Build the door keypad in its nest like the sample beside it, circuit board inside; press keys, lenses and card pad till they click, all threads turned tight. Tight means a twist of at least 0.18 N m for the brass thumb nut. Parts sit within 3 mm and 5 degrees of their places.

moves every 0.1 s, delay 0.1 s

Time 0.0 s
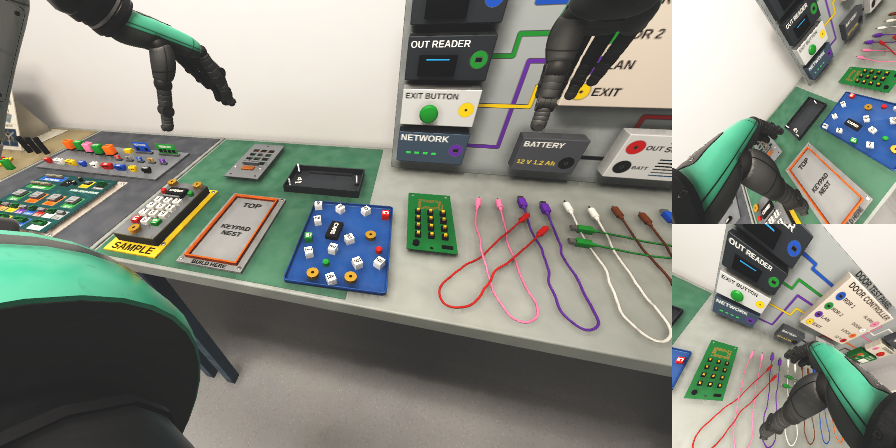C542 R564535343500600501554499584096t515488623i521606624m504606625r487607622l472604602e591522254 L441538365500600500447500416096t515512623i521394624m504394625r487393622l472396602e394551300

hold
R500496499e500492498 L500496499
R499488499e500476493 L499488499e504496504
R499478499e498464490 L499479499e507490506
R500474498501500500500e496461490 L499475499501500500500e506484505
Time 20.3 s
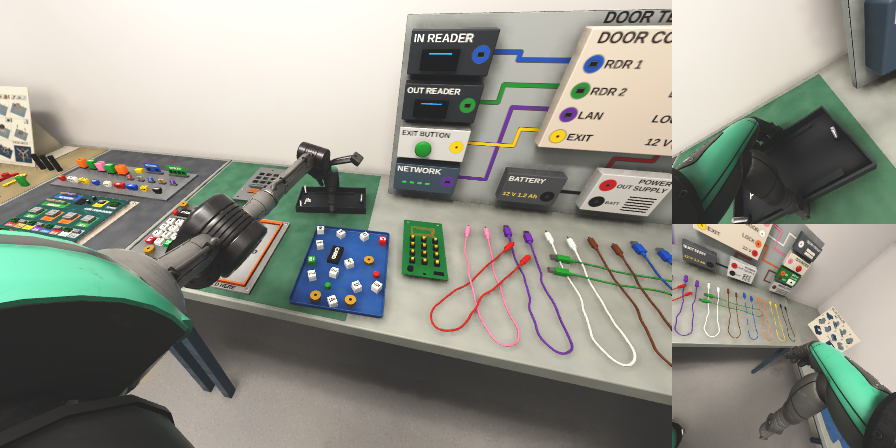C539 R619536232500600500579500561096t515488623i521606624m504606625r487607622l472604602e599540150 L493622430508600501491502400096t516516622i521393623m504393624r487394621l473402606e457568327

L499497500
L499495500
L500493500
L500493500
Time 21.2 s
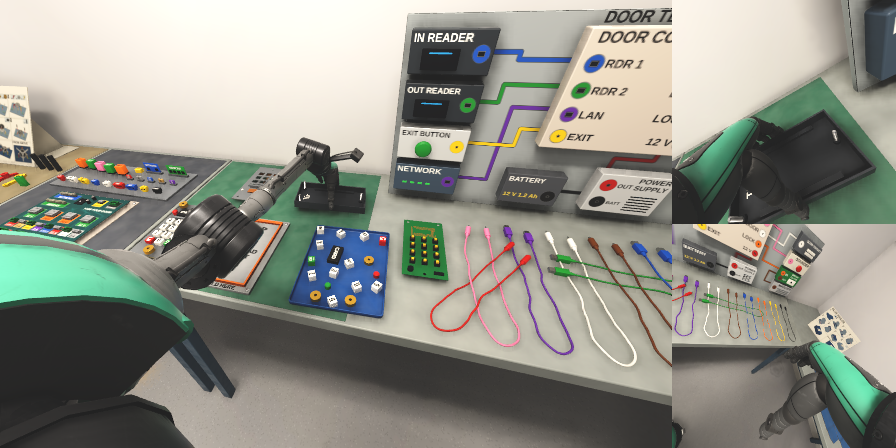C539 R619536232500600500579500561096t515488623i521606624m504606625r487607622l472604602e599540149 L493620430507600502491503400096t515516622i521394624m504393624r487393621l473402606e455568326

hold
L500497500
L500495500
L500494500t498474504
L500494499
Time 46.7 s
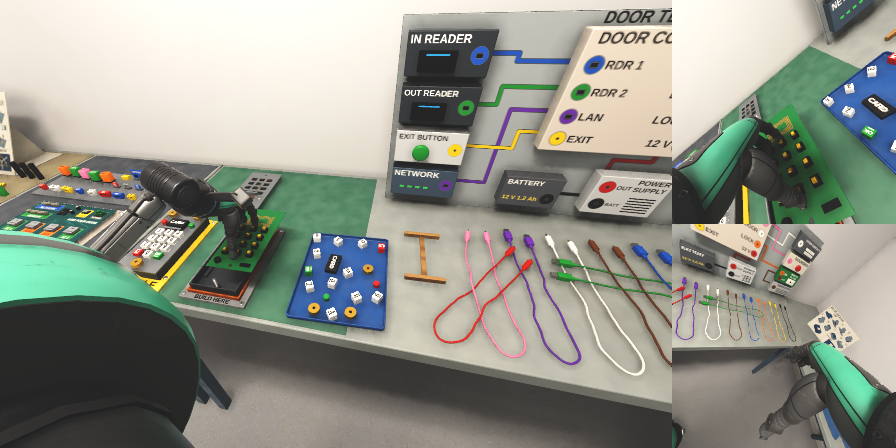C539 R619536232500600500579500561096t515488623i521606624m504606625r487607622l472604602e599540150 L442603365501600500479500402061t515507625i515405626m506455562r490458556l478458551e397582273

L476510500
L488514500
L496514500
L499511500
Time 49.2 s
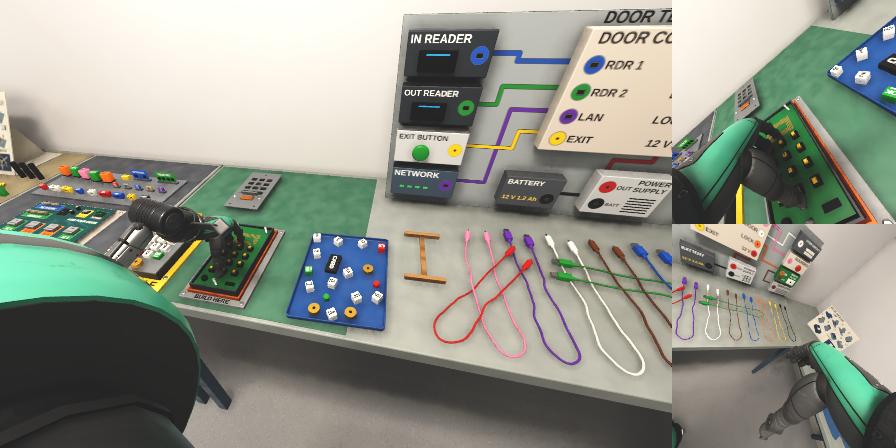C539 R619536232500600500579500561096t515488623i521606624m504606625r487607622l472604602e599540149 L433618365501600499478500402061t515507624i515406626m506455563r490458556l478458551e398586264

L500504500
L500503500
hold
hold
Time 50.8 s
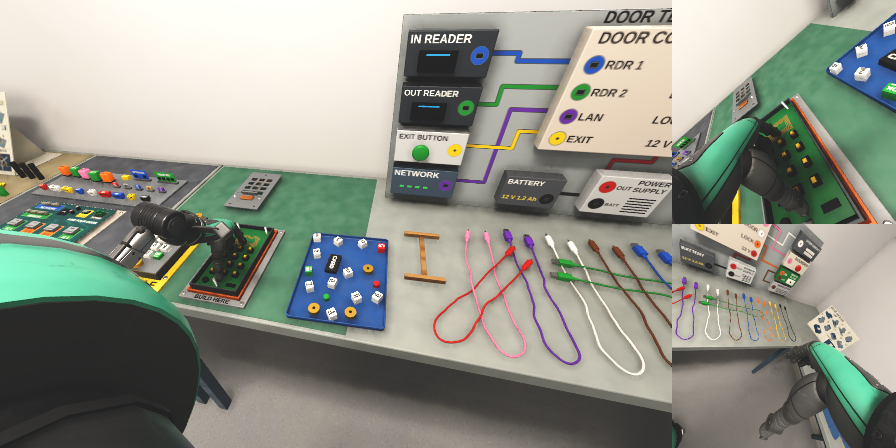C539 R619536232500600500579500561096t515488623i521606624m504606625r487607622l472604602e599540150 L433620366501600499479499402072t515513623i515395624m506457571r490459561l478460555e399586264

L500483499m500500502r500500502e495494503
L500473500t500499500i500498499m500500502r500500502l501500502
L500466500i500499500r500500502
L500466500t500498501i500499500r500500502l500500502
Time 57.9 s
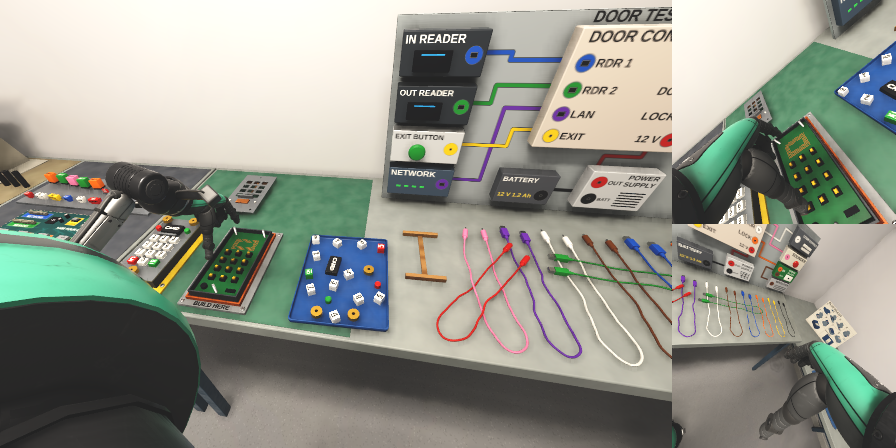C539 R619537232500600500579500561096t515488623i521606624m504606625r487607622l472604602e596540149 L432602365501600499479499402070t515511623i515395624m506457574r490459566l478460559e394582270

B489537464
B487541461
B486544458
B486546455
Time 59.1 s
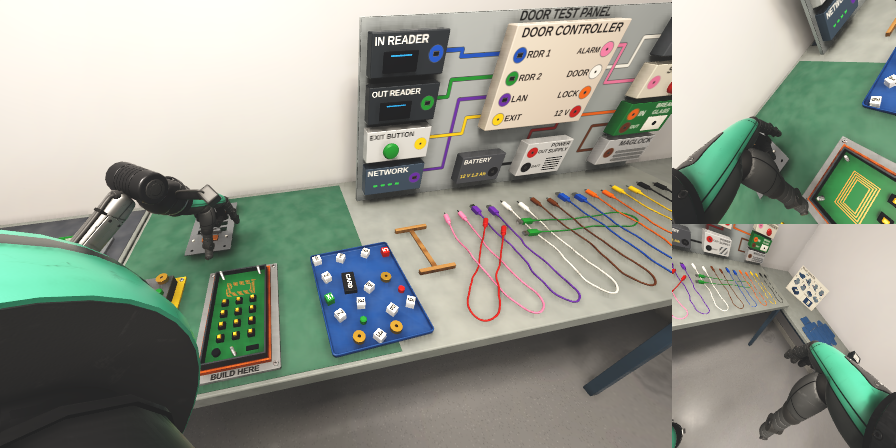C539 R619536232500600500579500561096t515488623i521606624m504606625r487607622l472604602e600540150 L433602365502600499479499402070t515511623i515395624m506457574r490459566l478460559e396582269

B489536466
B490531470
B492527474
B493522479
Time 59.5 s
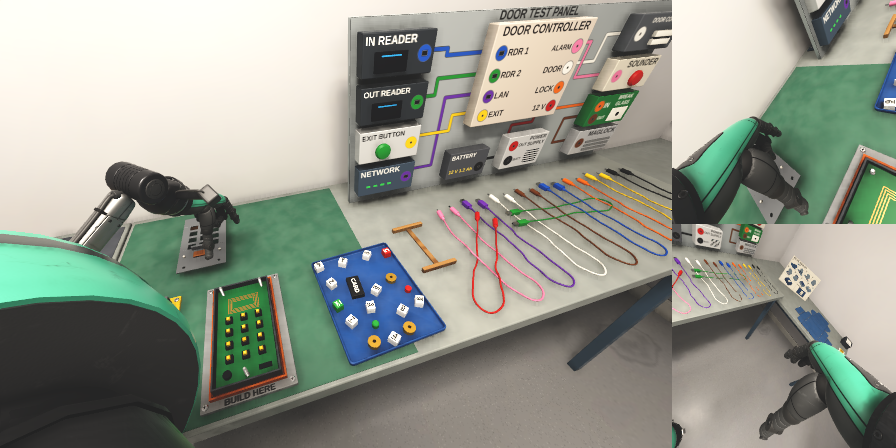C539 R619536232500600500579500561096t515488623i521606624m504606625r487607622l472604602e597540149 L433602365502600499479499402070t515511623i515395624m506457574r490459566l478460559e395582270

B495516485
B496510490
hold
hold
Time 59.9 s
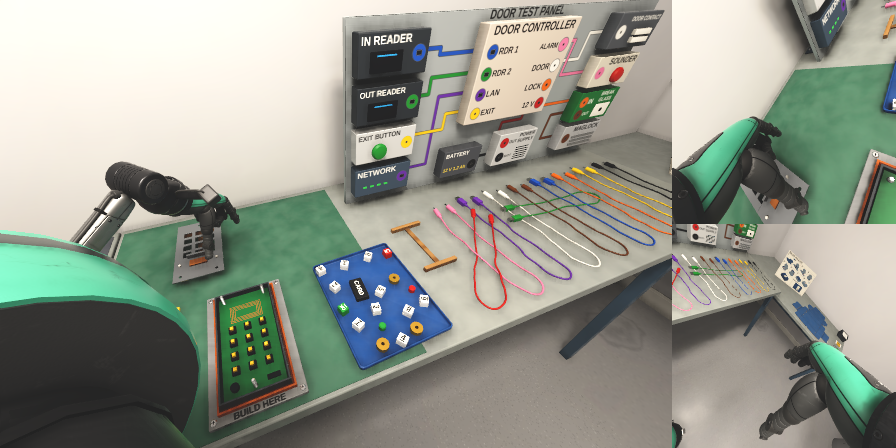C539 R619536232500600500579500561096t515488623i521606624m504606625r487607622l472604602e600540149 L433602365502600499479499402070t515511623i515395624m506457574r490459566l478460559e396582269

hold
hold
hold
hold
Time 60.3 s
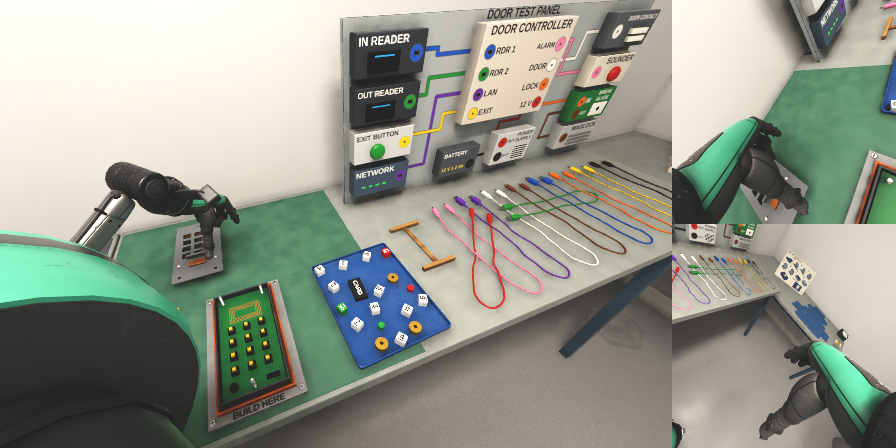C539 R619536232500600500579500561096t515488623i521606624m504606625r487607622l472604602e599540150 L432602365501600499479499402070t515511623i515395624m506457574r490459566l478460559e395582269

hold
hold
hold
hold
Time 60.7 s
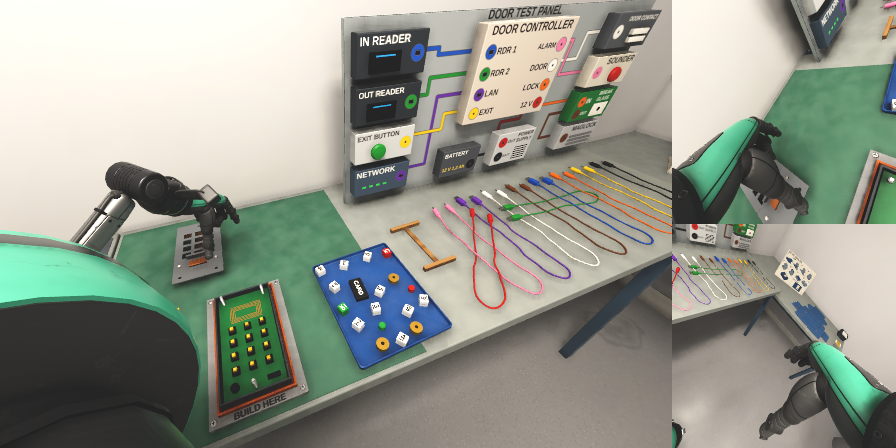C539 R619536232500600500579500561096t515488623i521606624m504606625r487607622l472604602e599540149 L433602365501600499479499402070t515511623i515395624m506457574r490459566l478460559e396582269

hold
hold
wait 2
Li502499500m499499510
Li505499500m498491530
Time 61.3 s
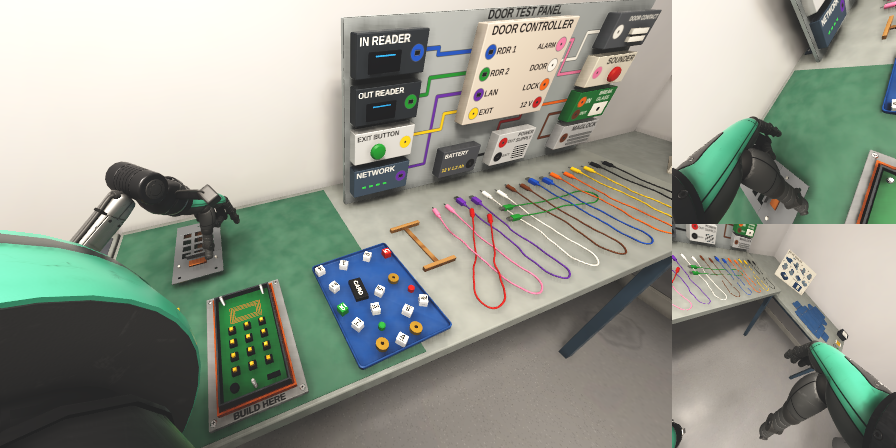C539 R619536232500600500579500561096t515488623i521606624m504606625r487607622l472604602e599540150 L433602365501600499479499402070t515511623i515395624m506457575r490459566l478460559e396582269

Li507499500m499464546
Lt500501500i507500500m500440539
Lm502451520
Li502497499m502470503
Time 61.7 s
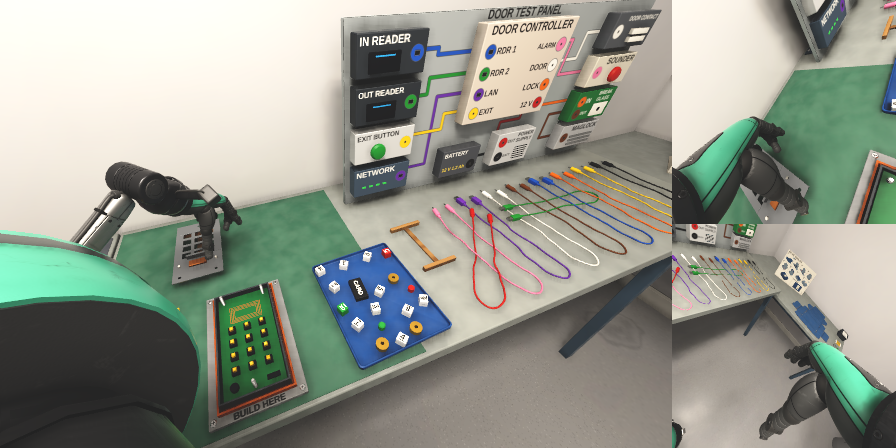C539 R619536232500600500579500561096t515488623i521606624m504606625r487607622l472604602e599540150 L433602365501600499479499402092t515512623i523398625m505413625r490459566l478460559e396582269

Lm501489500
hold
L498500500500505500500t500495501i500503500m500505500
L495502499500515500500t500491501i500509500m500512500
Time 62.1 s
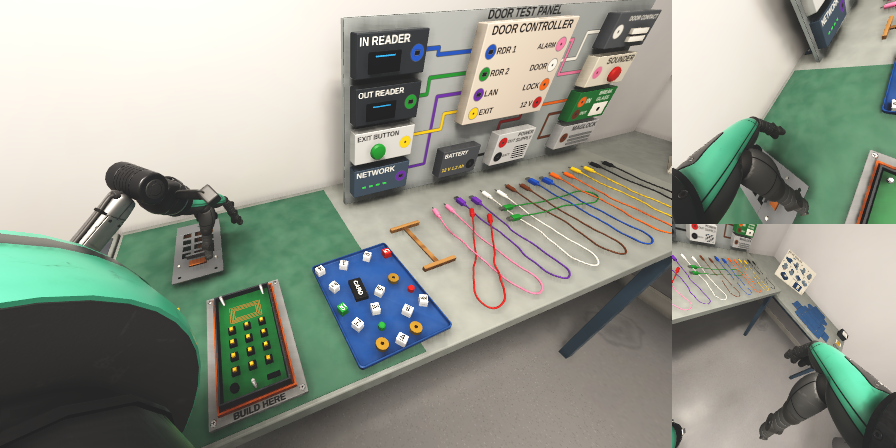C539 R619536232500600500579500561096t515488623i521606624m504606625r487607622l472604602e599540150 L433602365501600499478499402096t515512623i524397625m506394626r490459566l478460559e396582269

L492503499500526500500i500508500
L490504499501534500500t500494500m500505500
L489505499501538499500t500496500m500502500
L488506498500540499500t500494501m500503500
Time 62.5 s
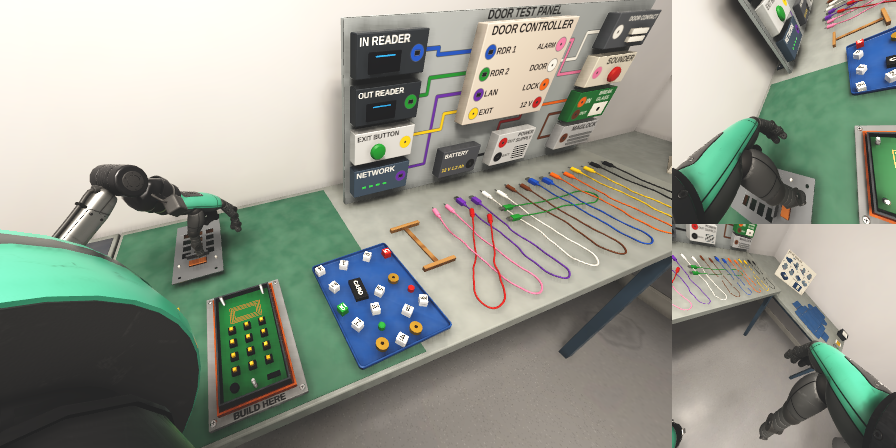C539 R619536232500600500579500561096t515488623i521606624m504606625r487607622l472604602e599540150 L429604365501600499441500419081t515502624i523406626m506405625r490459566l478460559e395580269

L488505499501540500500t500499500m500501500
L488505499501540500500
L488505498501540500500m500499500
L488505498501540500500
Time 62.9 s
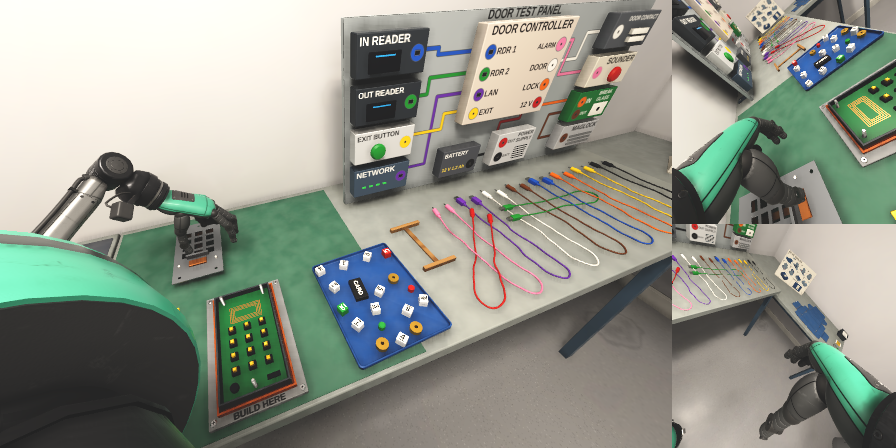C539 R619536232500600500579500561096t515488623i521606624m504606625r487607622l472604602e599540149 L424606364501600499406501465079t515500624i524406626m506407625r490459566l478460559e393575277

L488505499500540500500
L488505499500540500500
L488505498501540500500
L489505498501540500500e502466529
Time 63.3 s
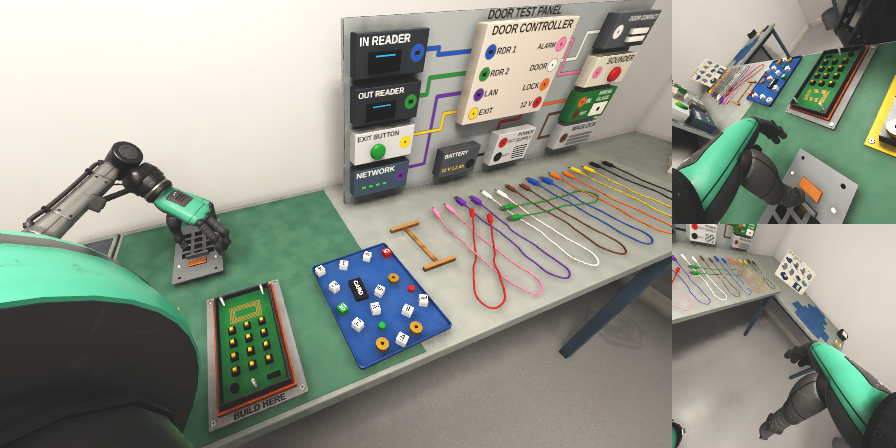C539 R619536232500600500579500561096t515488623i521606624m504606625r487607622l472604602e599540149 L420608363501600499403501523079t515501624i524406626m506406625r490459566l478460559e393567290

L489505498500539500500e502457528
L489505498500537500500
L488505498501535500500
L489504499501534500500e511497516
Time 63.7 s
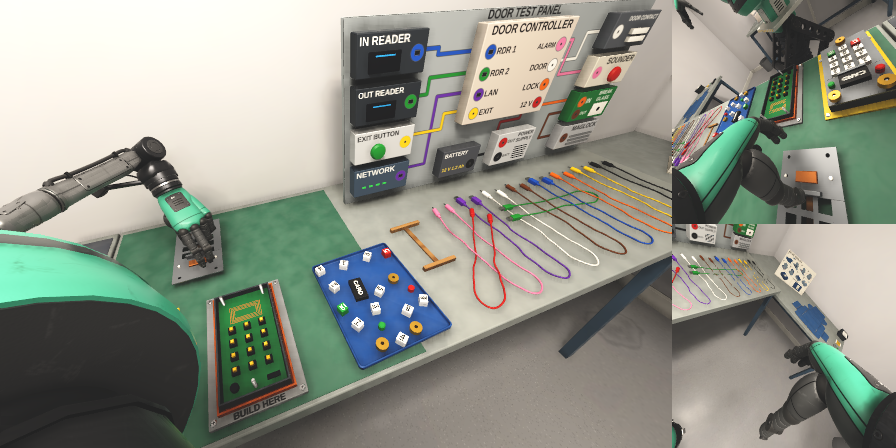C539 R619536232500600500579500561096t515488623i521606624m504606625r487607622l472604602e599540149 L416610363500600499426501567079t515501624i524406626m506406625r490459566l478460559e395552302

L491506498500531500500e510506511
L494506499500522500500e507506507
L497507499500512500500e504504504
L499505499e501500501
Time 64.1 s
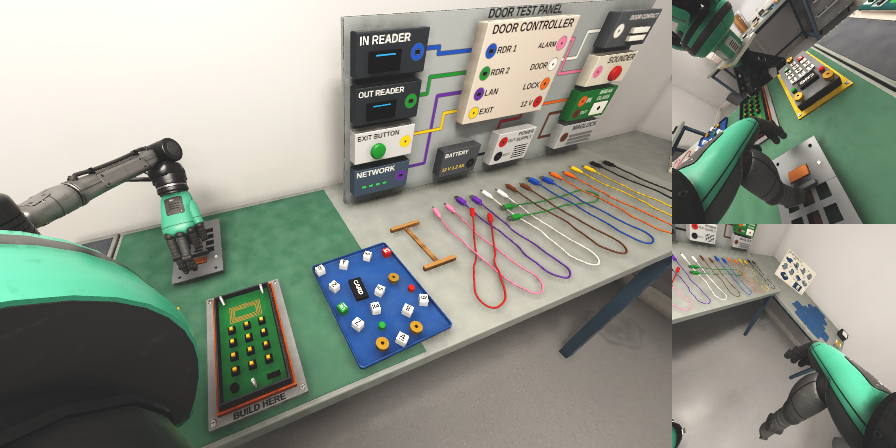C539 R619536232500600500579500561096t515488623i521606624m504606625r487607622l472604602e599540149 L412612362501600500462501593079t515501624i524406626m506406625r490459566l478460559e398552307

L500504499e500499500
Le500498501
L500500501500500500500
L500500500
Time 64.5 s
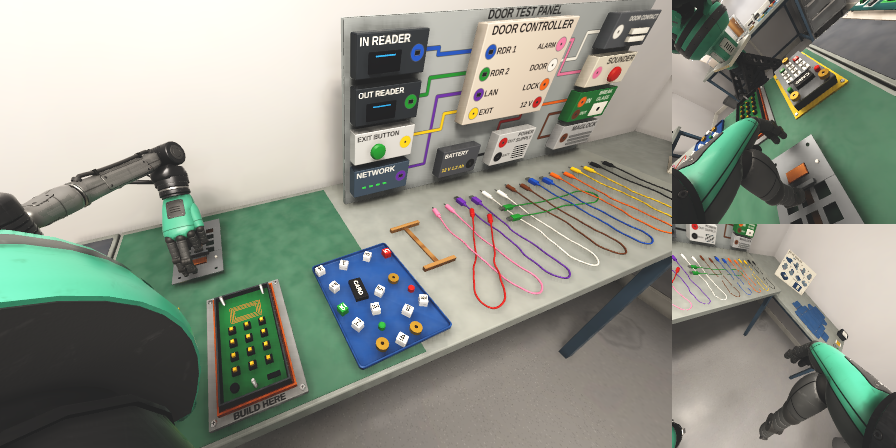C539 R619536232500600500579500561096t515488623i521606624m504606625r487607622l472604602e599540150 L411614362501600499464501593079t515501624i524406626m506406625r490459566l478460559e399552307

hold
hold
L501507503500501500500
L503514506
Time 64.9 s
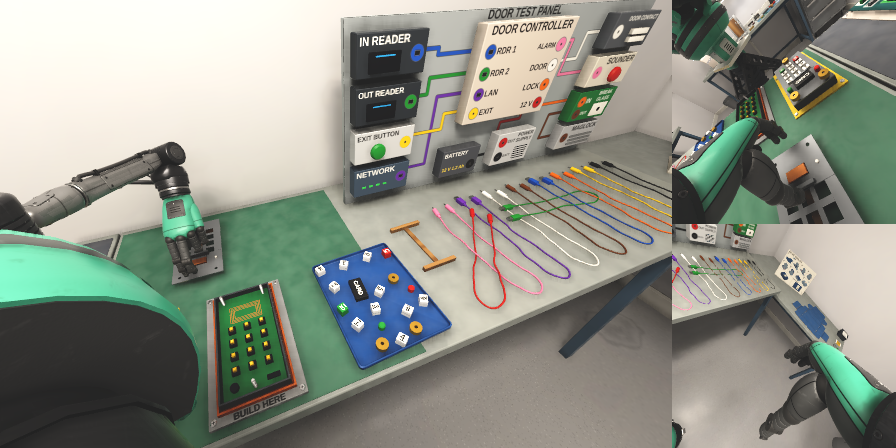C539 R619536232500600500579500561096t515488623i521606624m504606625r487607622l472604602e599540149 L411614362501600499464501593079t515501624i524406626m506406625r490459566l478460559e399552307

L504517505500501500500
L502515502
L500509500
L500503500
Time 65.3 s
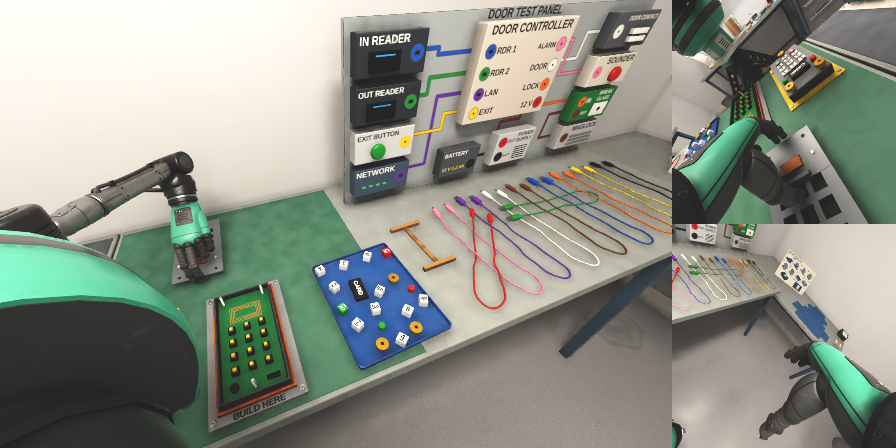C539 R619536232500600500579500561096t515488623i521606624m504606625r487607622l472604602e599540149 L412620364501600499465501594079t515501624i524406626m506406625r490459566l478460559e402557309

Lt499493500i500505500m500505500
Lt500487500i500511500m500511500
Lt499486501i500511500m500512500
Lt500486501i500511500m500512500
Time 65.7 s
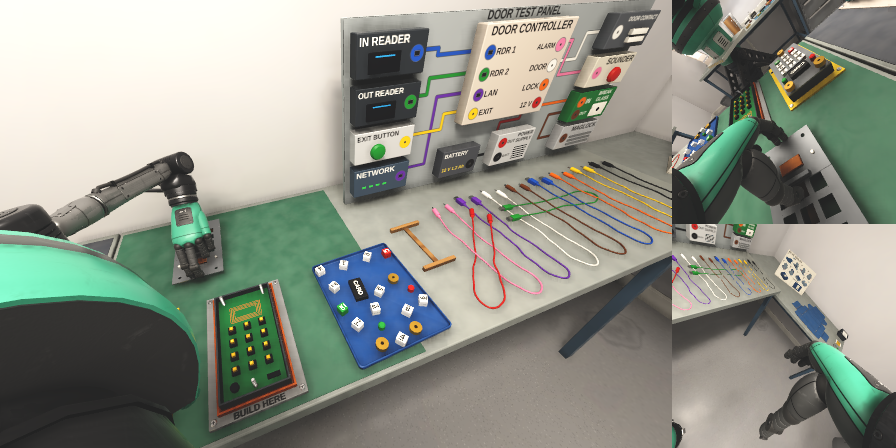C539 R619536232500600500579500561096t515488623i521606624m504606625r487607622l472604602e599540150 L412620364500600500465500594067t515494624i524413626m506411625r490459566l478460559e402557309

Lt500498500i500499500m500501500
Lt501490500i500501500m500503500r500500498l501500499
Lt501484499i500504500m500506499r500500497l501500497
Lt501483499i499506500m500508499
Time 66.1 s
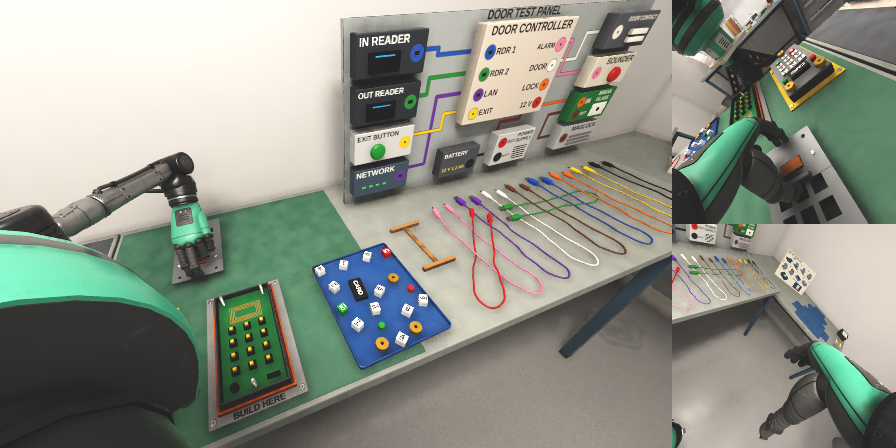C539 R619536232500600500579500561096t515488623i521606624m504606625r487607622l472604602e599540150 L412620364501600499465501594064t515492625i524415626m506412625r490459565l479460559e403558309

Li499507500m500509499r500500497
Lt501484499i499508500m500510499r500500497l501500498
Ll501500498
Lr500500497l500500498
Ll500500498
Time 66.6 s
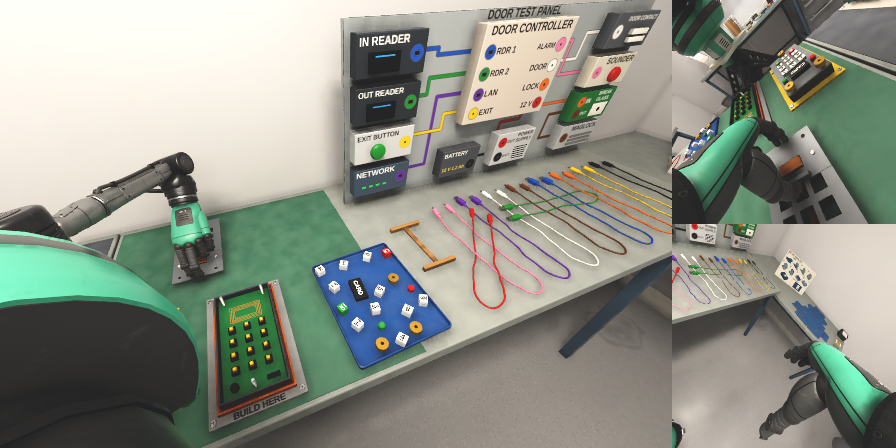C539 R619536232500600500579500561096t515488623i521606624m504606625r487607622l472604602e599540150 L412620364501600499465501594063t515492625i523415626m506412625r490460561l479460555e403558309

L500495500
L500485500r500499498l500499498e494486499
L499473500e492480500
L500465500e492478499
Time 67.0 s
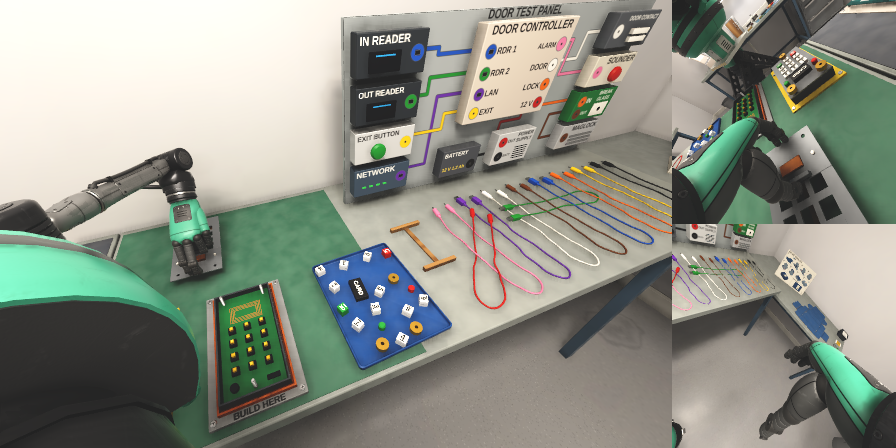C539 R619536232500600500579500561096t515488623i521606624m504606625r487607622l472604602e599540149 L413617364501600499465501594063t515492625i523415626m506412626r490459558l479460553e402556309

L500468499r500499498l500499499e493479499
L500477499e495483499
L500487500e498490501
L500493500r499498499e499494501
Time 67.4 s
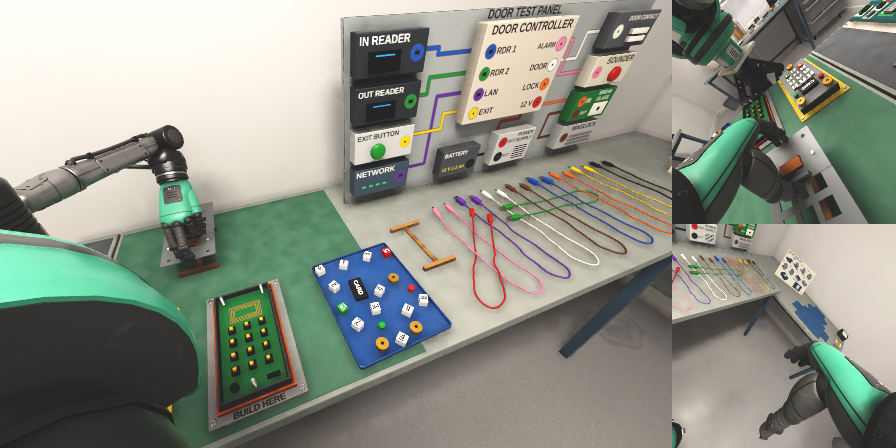C539 R619536232500600500579500561096t515488623i521606624m504606625r487607622l472604602e599540150 L412605364501600499465501594063t515492625i523415626m506412626r490458556l478459551e399547309

L500496500e499496500
L500498500
hold
hold
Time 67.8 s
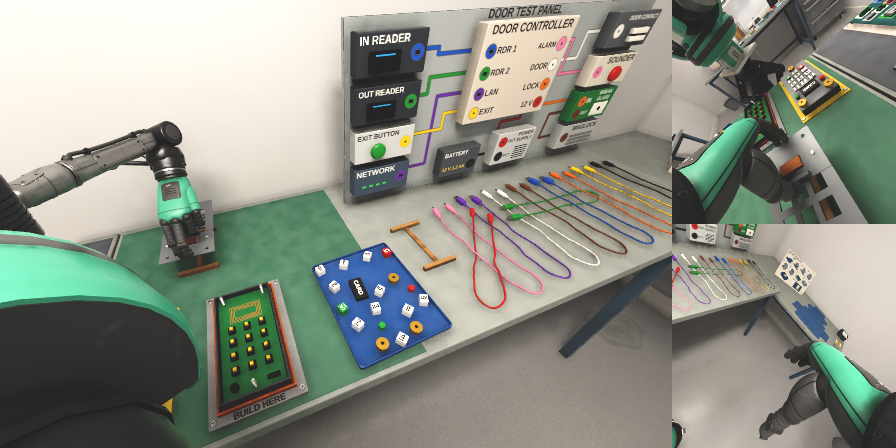C539 R619536232500600500579500561096t515488623i521606624m504606625r487607622l472604602e599540149 L412604364501600499465501594063t515492625i523415626m506412626r490457556l478458551e399545308

hold
B500496505
B501488513
B502479523
B502471531
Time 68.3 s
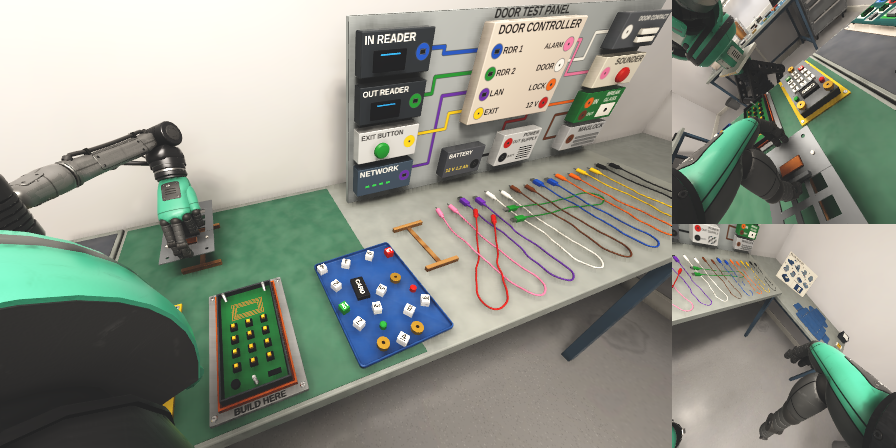C540 R619535232500600500579500561096t515488623i521606624m504606625r487607622l472604602e599540148 L413605363501600499465501594063t515492625i523415626m506412626r490457556l478458551e400545309

B503463539
B504456547
B505450553
B506446558
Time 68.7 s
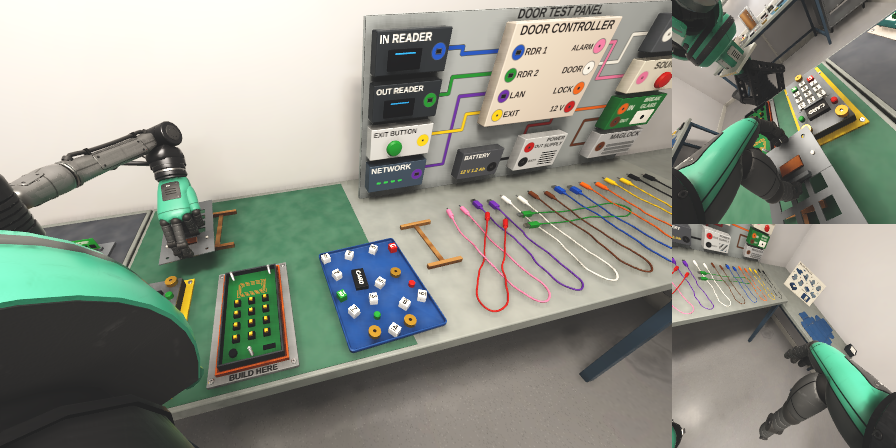C539 R619536232500600500579500561096t515488623i521606624m504606625r487607622l472604602e596540149 L413604364501600499465501594063t515492625i523415626m506412626r490457556l478458551e399546312

B507443562
B507441565
B507440566
B507440565
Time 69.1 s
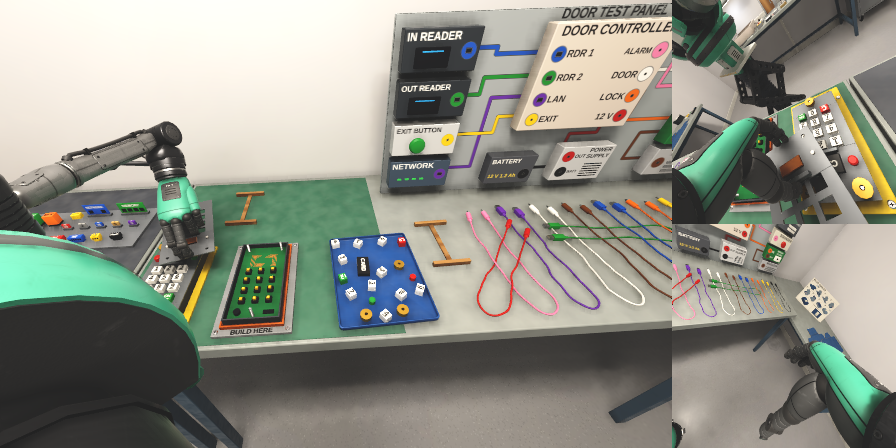C539 R619536232500600500579500561096t515488623i521606624m504606625r487607622l472604602e595540149 L412604364501600499465501594063t515492625i523415626m506412626r490457556l478458551e398545313

B506442563
B506445560
B505449556
B505454550
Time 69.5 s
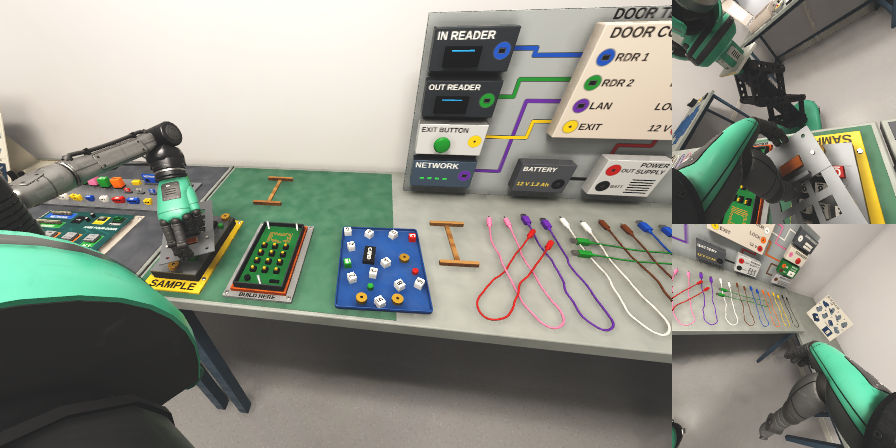C539 R619536232500600500579500561096t515488623i521606624m504606625r487607622l472604602e595540149 L412604364501600499465501594063t515492625i523415626m506412626r490457556l478458551e398545312

B504460543
B503467536
B501475527
B501484518
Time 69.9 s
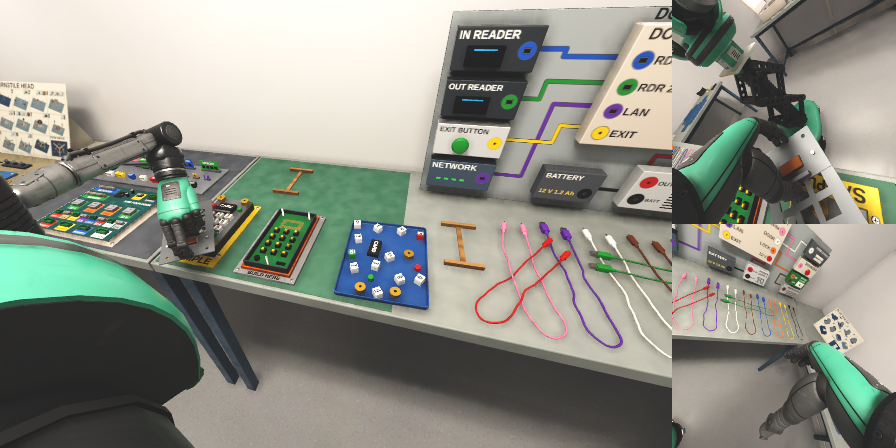C539 R619536232500600500579500561096t515488623i521606624m504606625r487607622l472604602e596540149 L412604364500600499465501594063t515492625i523415626m506412626r490457556l478458551e398545311

B501493508
hold
hold
hold
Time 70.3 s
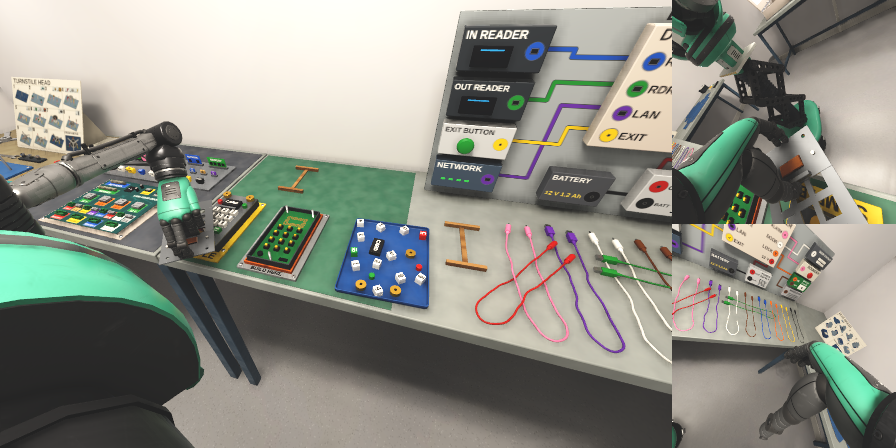C539 R619536232500600500579500561096t515488623i521606624m504606625r487607622l472604602e599540149 L412604364501600499465501594063t515492625i523415626m506412626r490457556l478458551e399545308

hold
hold
hold
hold
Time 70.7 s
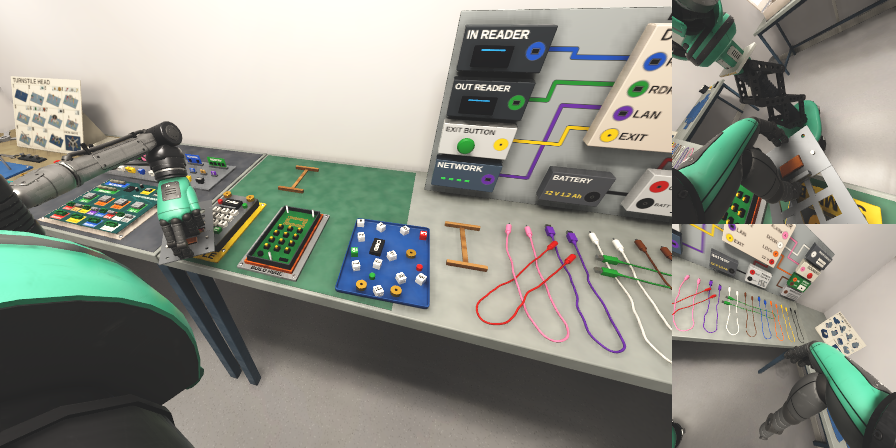C539 R619536232500600500579500561096t515488623i521606624m504606625r487607622l472604602e599540150 L412604364501600499465501594063t515492625i523415626m506412626r490457556l478458551e399545309

hold
hold
hold
L506498503500493500500
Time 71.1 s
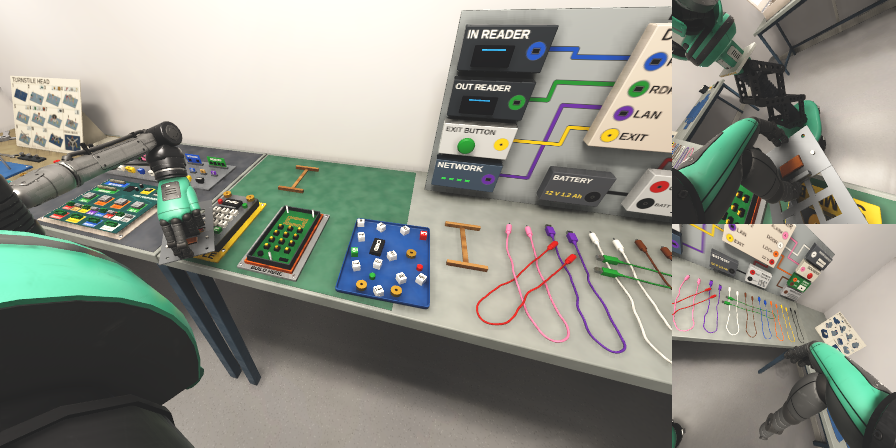C539 R619536232500600500579500561096t515488623i521606624m504606625r487607622l472604602e599540149 L412604364501600499465501594063t515492625i523415626m506412626r490457556l478458551e399545308

L512498508500485500500
L518499513501477500500
L521499516501472500500
L523498517501469500500
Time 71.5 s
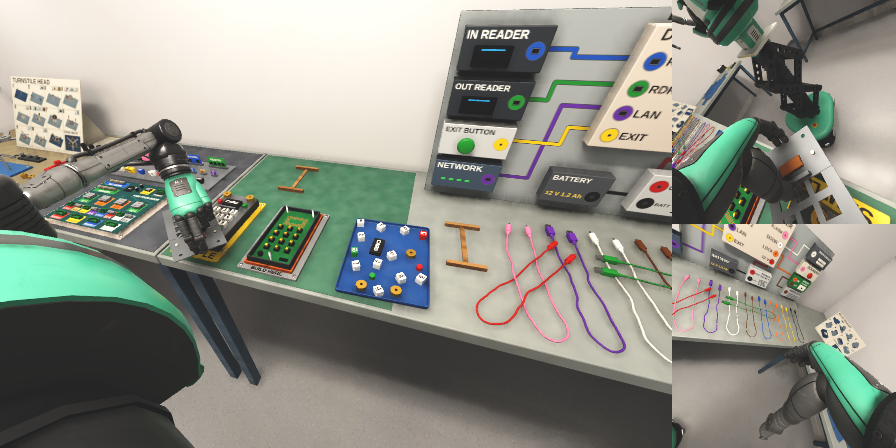C539 R619536232500600500579500561096t515488623i521606624m504606625r487607622l472604602e599540149 L418604368501600500443501582063t515492625i523415626m506412626r490457556l478458551e400547309

L524498517501468500500
L525498517501468500500
L525498517501468499500
L524498517501468499500
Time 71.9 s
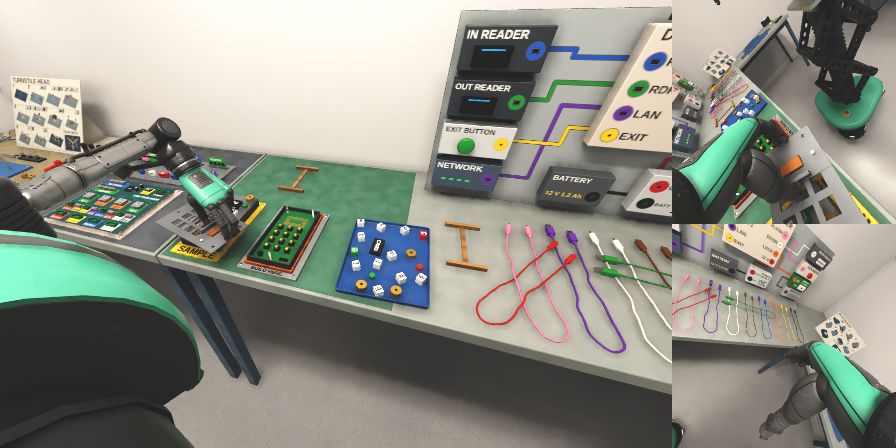C539 R619536232500600500579500561096t515488623i521606624m504606625r487607622l472604602e599540149 L428604375501600500412501548063t515492625i523415626m506412626r490457556l478458551e400548309

L524498517501468500500
L525498517501468500500
L525498517501468499500
L525499517501468499500
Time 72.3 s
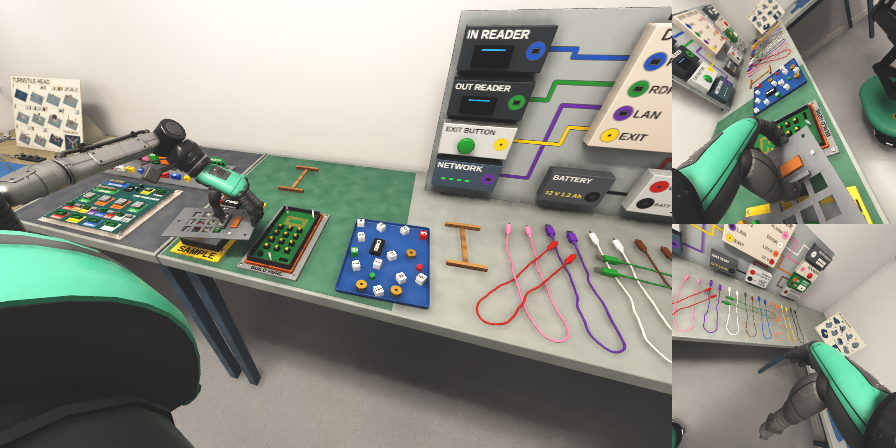C539 R619536232500600500579500561096t515488623i521606624m504606625r487607622l472604602e599540149 L439603382501600501400501503063t515492625i523415626m506412626r490457556l478458551e397543307

L524499517501468500500
L525499517501468500500
L525498518501468500500
L525498517500468500500
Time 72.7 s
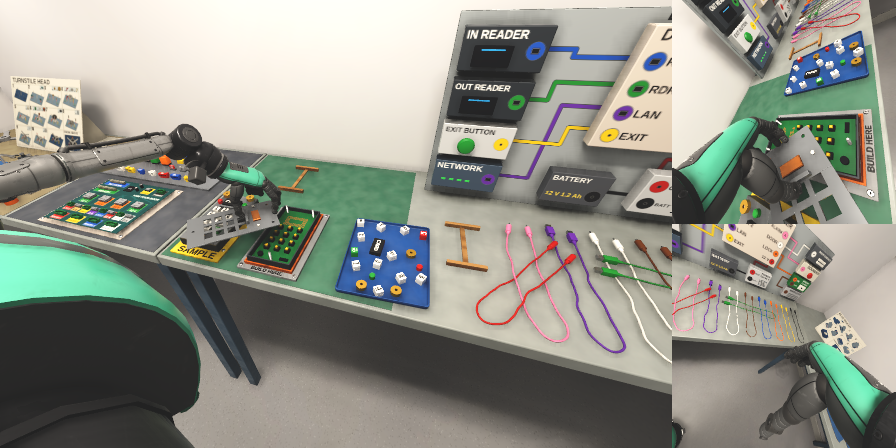C539 R619536232500600500579500561096t515488623i521606624m504606625r487607622l472604602e599540149 L449603390501600502409502458063t515492625i523415626m506412626r490457556l478458551e396538305

L526498517501468500500
L526498517501468500500
L526499517501469500500
L524499517501470501500
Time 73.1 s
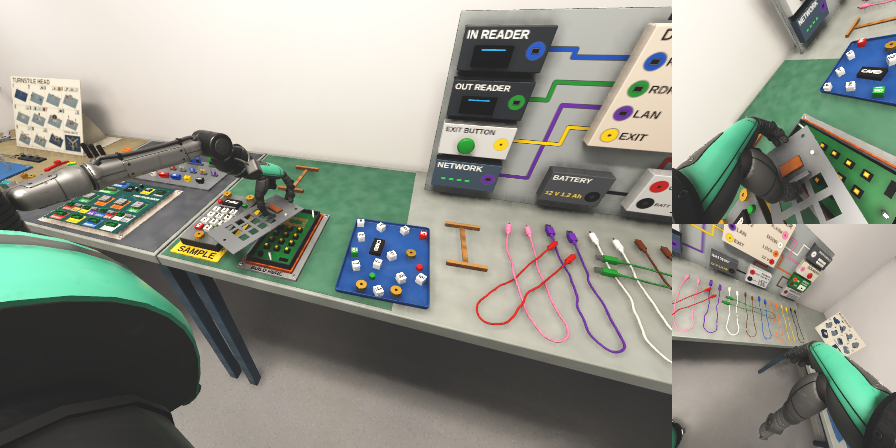C539 R619536232500600500579500561096t515488623i521606624m504606625r487607622l472604602e599540150 L459603397500600502438502421063t515492625i523415626m506412626r490457556l478458551e397544307

L521501516501473501500e520526514
L515507511501481501500
L509513506501489501500
L503515502
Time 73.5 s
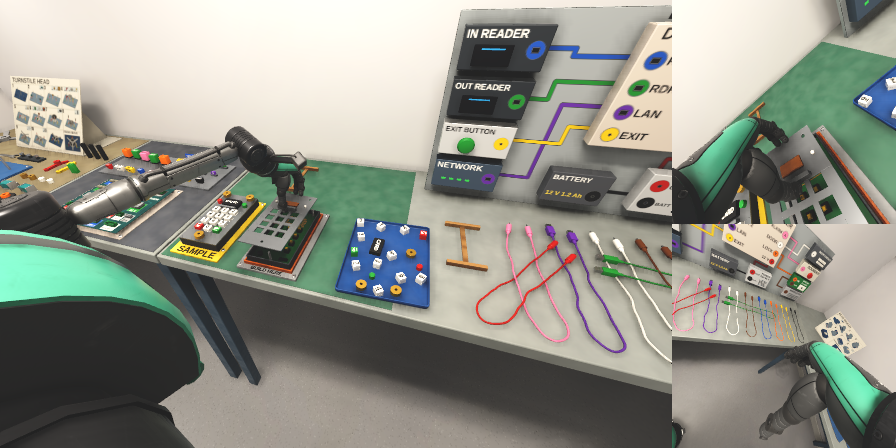C539 R619536232500600500579500561096t515488623i521606624m504606625r487607622l472604602e599540149 L466605403499600503468502405063t515492625i523415626m506412626r490457556l478458551e404555312

L500511500
L500507499500500500500
L500504499
hold
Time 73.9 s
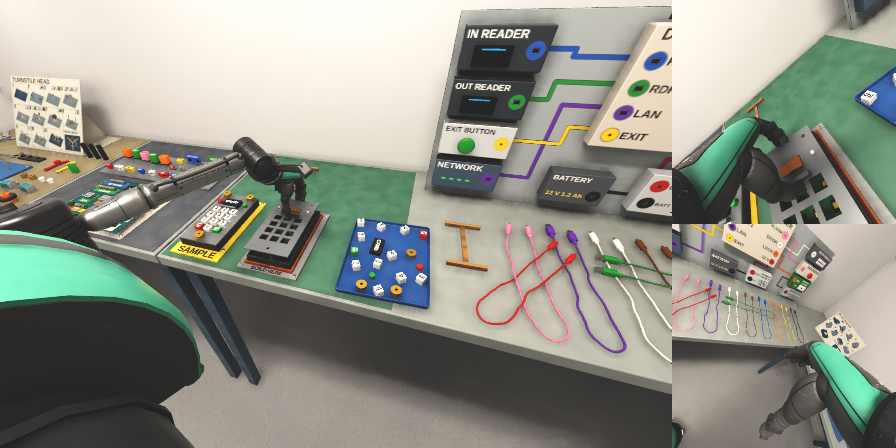C539 R619536232500600500579500561096t515488623i521606624m504606625r487607622l472604602e599540150 L467609403499600503470503405063t515492625i523415626m506412626r490457556l478458551e406557312

L500500500
hold
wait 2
L500500500
L500502501499500500500
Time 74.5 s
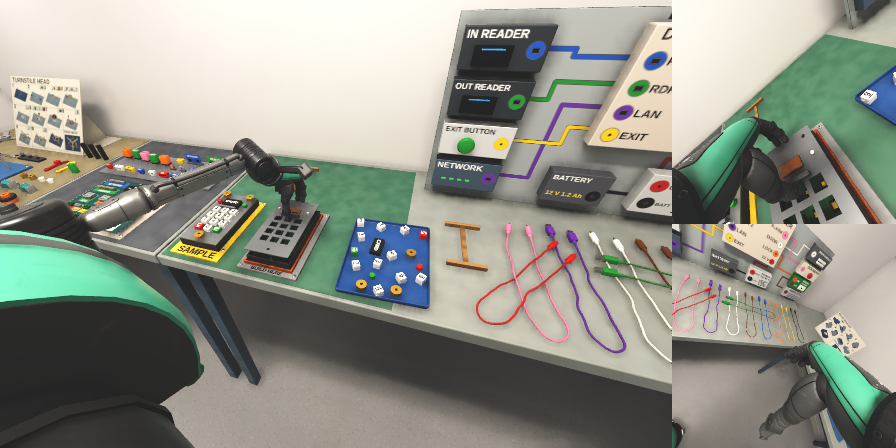C539 R619536232500600500579500561096t515488623i521606624m504606625r487607622l472604602e599540150 L467610403499600503470503405063t515492625i523415626m506412626r490457556l478458551e406558312

L500504501498500500500
L500505501
L500505500
L500505500
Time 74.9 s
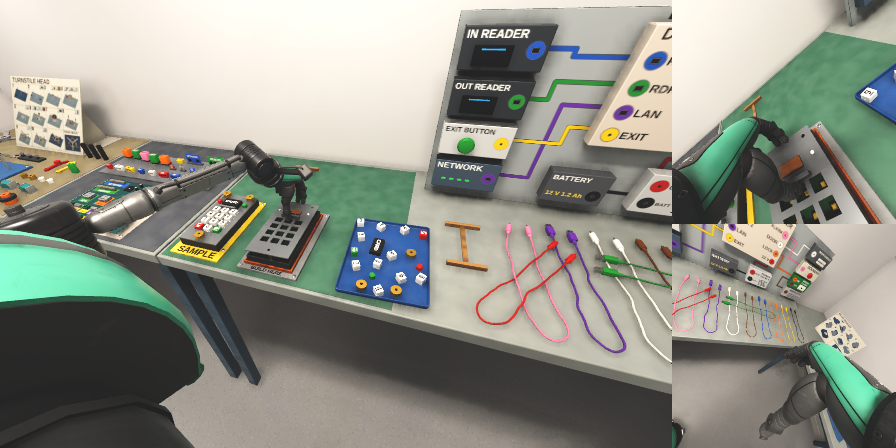C539 R619536232500600500579500561096t515488623i521606624m504606625r487607622l472604602e599540149 L467612404499600502470501405063t515492625i523415626m506412626r490457556l478458551e407559313

L500505500
L500506500
L500499500
hold
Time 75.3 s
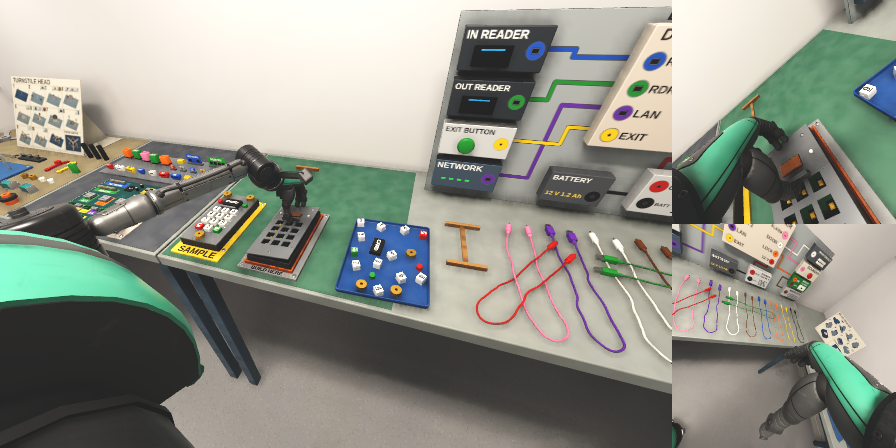C539 R619536232500600500579500561096t515488623i521606624m504606625r487607622l472604602e599540150 L467614404499600502470501405058t515490625i523413626m506421624r490457556l478458551e408560313

Lt502484498i500512499m500502500
hold
hold
hold
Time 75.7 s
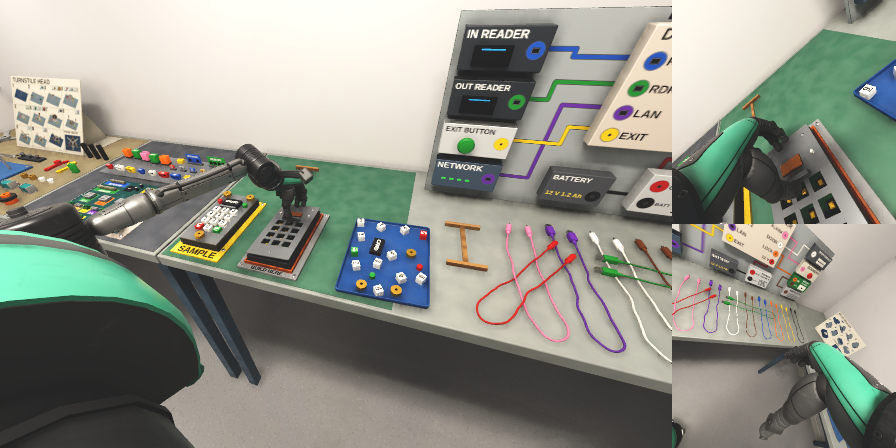C539 R619536232500600500579500561096t515488623i521606624m504606625r487607622l472604602e599540150 L467614403499600502470501404057t516490624i524413626m506423624r490457556l478458551e407559313

hold
L501495501
L501492501
L500492501
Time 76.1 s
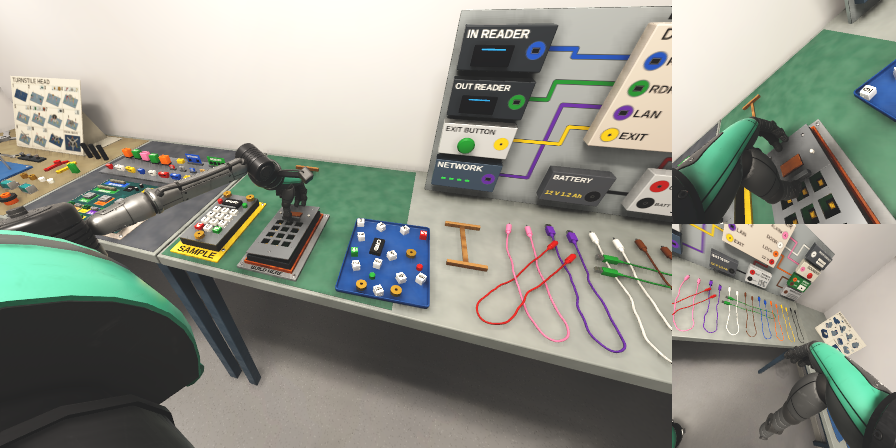C539 R619536232500600500579500561096t515488623i521606624m504606625r487607622l472604602e599540150 L467613403499600502471501404057t516490624i524413626m506423624r490457556l478458551e407559313

L500494501
hold
hold
L501498500
